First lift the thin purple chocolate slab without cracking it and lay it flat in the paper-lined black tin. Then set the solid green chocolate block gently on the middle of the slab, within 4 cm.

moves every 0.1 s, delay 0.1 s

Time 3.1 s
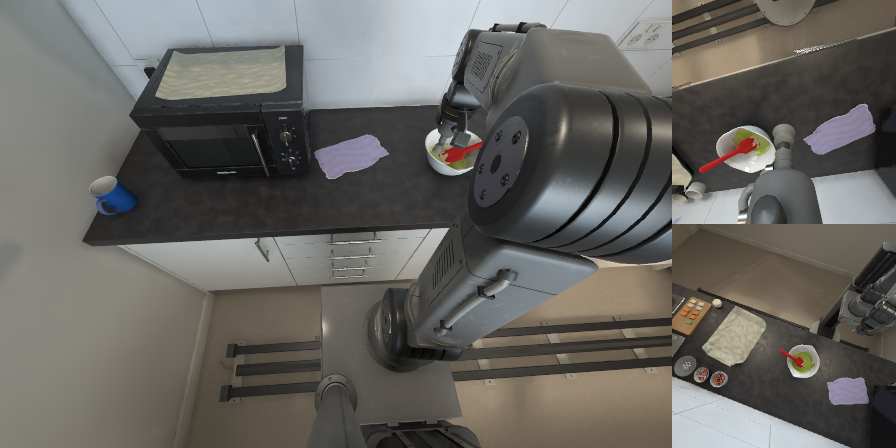C560 R563598359500600500400500495040e542528277

B500514500
B500508500
hold
hold
hold
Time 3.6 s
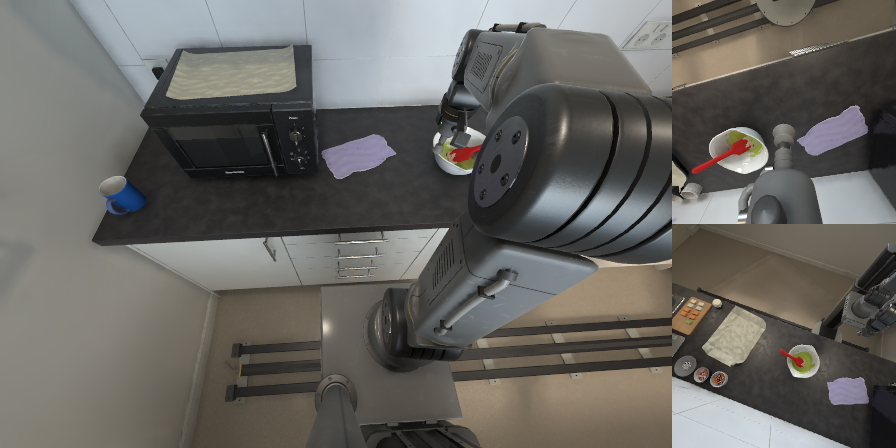C560 R563598359500600500400500495040e542528277

hold
hold
R495504508
R490509518
R484514529
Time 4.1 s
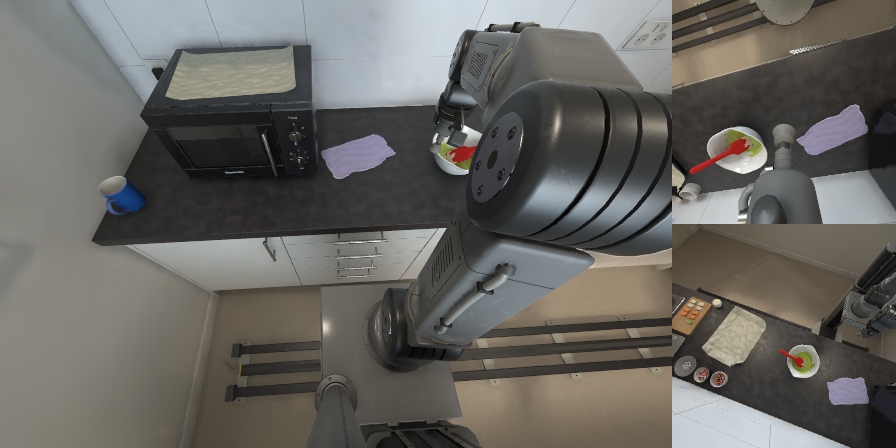C560 R561600363500600500400500495040e542528281

R479517535
R477519539
R477520540
R477520541
R476520541
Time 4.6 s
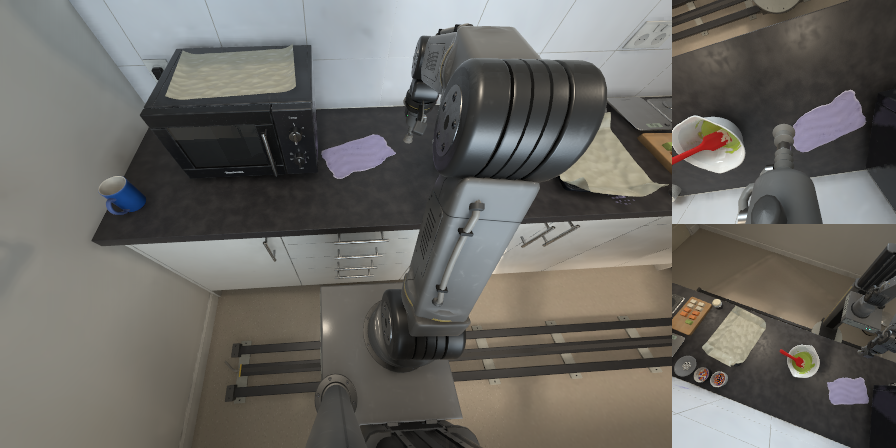C560 R549610385500600499400500495040e539535302

R476520541
R477520540
R477521539
R477523539
R478527538
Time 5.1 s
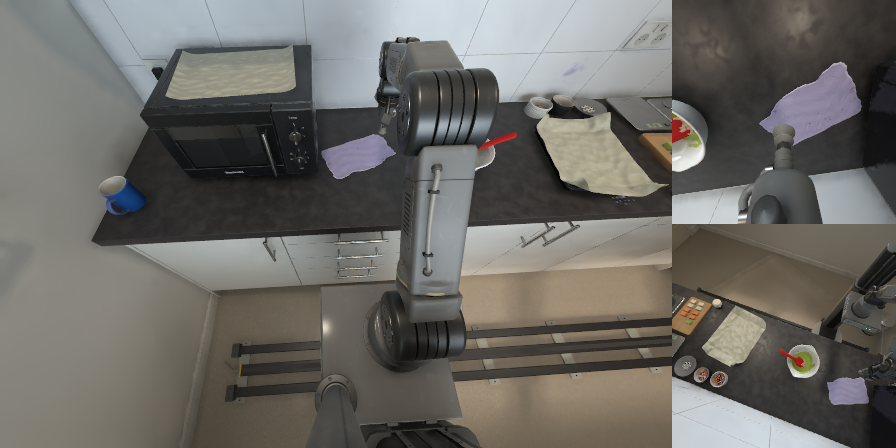C560 R535622407500600499400500495040e535550323

R480530535
R482535531
R484538527
R488539520
R493537513
